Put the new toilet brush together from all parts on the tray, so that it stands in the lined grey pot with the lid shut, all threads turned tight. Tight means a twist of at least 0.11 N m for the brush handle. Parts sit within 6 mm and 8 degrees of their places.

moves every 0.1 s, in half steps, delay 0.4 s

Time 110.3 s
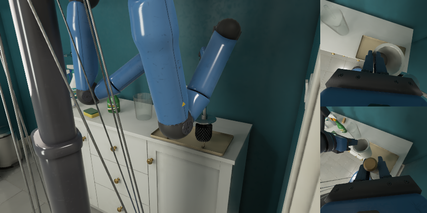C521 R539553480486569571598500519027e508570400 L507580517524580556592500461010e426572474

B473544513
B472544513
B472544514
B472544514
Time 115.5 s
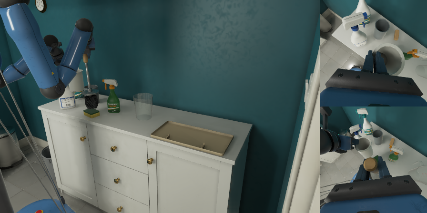C521 R394552575472569566592500538027e385569488 L357578607500581558600500500010e297572540

L511502593501458501500
L510510583501458501500
L506520569503458500500
L503530558504460501500
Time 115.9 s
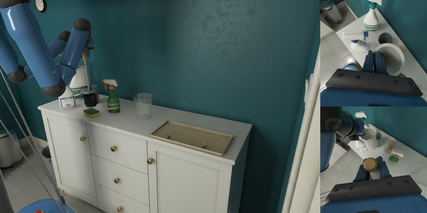C521 R392552579474569567593501536027e384569489 L359577626485583553596500528010e311569551

L503534544506464503500
L502532530506468503500
L502524518504478501500
L502514510503488500500
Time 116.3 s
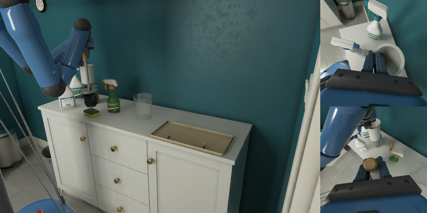C521 R392552579474569567593501536027e384569489 L361581644467583546582501557010e324562566

L500506503503494500500
hold
hold
hold
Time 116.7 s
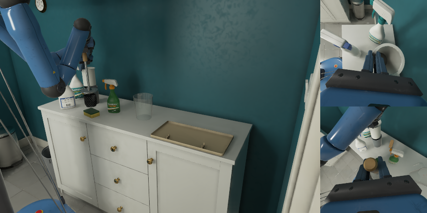C521 R392552579474569567593501536027e384569489 L361587651456580540568500573010e330557573

hold
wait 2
L501502499
L501506499
L503510500
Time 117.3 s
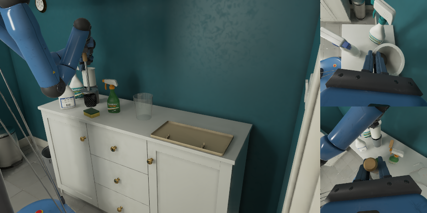C521 R392552579474569567593501536027e384569489 L361588651456580540567500574010e330556573

L504518498
L503530497
L500544497
L500556500
L500564500
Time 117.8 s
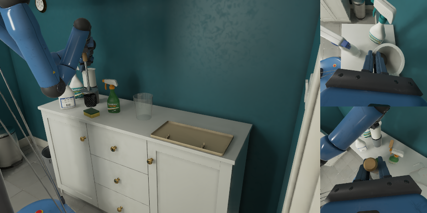C521 R392552579474569567593501536027e384569489 L361589651455580540567500574010e330556573

L499566499
L499564499
L499556499
L499546499
